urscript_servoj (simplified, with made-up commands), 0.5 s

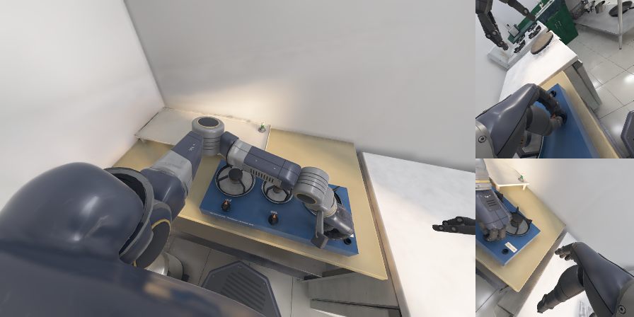R joints 86 57 -47 119 77 -103 -6, 367 -350 225, 0 0 -100, 94 34 0, 96, tips 15 -12 123, 21 106 124, 4 106 125, -13 107 122, -28 104 102. L joints 9 75 -94 100 64 -52 18, 350 -139 89, 0 -1 -100, -23 97 -1, 6, tips 15 -36 124, 24 -57 125, 6 -57 125, -10 -43 56, -22 -42 51. Torso joints 634. Base. Head 28 50. Camera 100 35 611, 57 30 -77, 47 -88 0
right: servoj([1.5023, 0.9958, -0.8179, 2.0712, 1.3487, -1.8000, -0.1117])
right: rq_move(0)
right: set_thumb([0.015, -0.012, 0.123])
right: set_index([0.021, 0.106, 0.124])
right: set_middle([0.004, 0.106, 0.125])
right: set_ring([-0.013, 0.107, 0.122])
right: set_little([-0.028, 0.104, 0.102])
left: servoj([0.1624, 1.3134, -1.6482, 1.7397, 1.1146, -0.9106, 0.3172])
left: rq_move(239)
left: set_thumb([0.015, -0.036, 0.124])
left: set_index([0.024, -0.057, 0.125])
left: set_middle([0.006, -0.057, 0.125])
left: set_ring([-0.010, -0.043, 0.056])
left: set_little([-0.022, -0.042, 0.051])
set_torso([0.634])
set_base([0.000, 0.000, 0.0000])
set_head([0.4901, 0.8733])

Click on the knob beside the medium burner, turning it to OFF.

right: servoj([1.4969, 0.9996, -0.8188, 2.0629, 1.3472, -1.7979, -0.1122])
left: servoj([0.1610, 1.2990, -1.6626, 1.7245, 1.1089, -0.9059, 0.3024])
left: rq_move(255)
left: set_thumb([0.017, -0.053, 0.118])
left: set_index([0.022, -0.048, 0.122])
left: set_middle([0.006, -0.048, 0.121])
left: set_ring([-0.010, -0.042, 0.056])
left: set_little([-0.021, -0.042, 0.051])
set_torso([0.633])
set_head([0.4871, 0.8729])
